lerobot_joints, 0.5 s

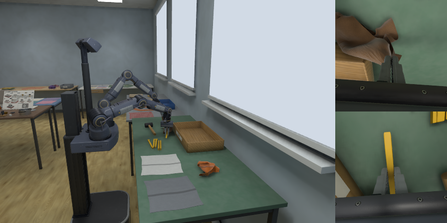R joints -27 86 -3 37 -16 68 -41, 604 93 29, 0 0 -100, -97 26 0, 11. L joints 3 37 -14 88 -11 28 -6, 597 326 143, 39 0 -92, -3 100 -1, 2. Torso joints 594. Base. Camera 312 -1622 688, 17 95 -25, 99 -17 0
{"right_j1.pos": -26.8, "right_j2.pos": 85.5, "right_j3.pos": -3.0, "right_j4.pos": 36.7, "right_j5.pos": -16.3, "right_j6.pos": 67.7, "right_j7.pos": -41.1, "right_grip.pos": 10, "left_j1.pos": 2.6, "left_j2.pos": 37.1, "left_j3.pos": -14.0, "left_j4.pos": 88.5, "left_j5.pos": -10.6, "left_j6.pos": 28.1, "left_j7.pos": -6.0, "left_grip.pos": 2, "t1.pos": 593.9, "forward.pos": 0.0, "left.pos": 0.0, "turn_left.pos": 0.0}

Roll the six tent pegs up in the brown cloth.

{"right_j1.pos": -26.5, "right_j2.pos": 82.6, "right_j3.pos": -3.2, "right_j4.pos": 40.7, "right_j5.pos": -16.4, "right_j6.pos": 66.5, "right_j7.pos": -41.2, "right_grip.pos": 0, "left_j1.pos": 2.6, "left_j2.pos": 37.1, "left_j3.pos": -14.0, "left_j4.pos": 88.5, "left_j5.pos": -10.6, "left_j6.pos": 28.1, "left_j7.pos": -6.0, "left_grip.pos": 0, "t1.pos": 593.9, "forward.pos": 0.0, "left.pos": -0.1, "turn_left.pos": 0.0}
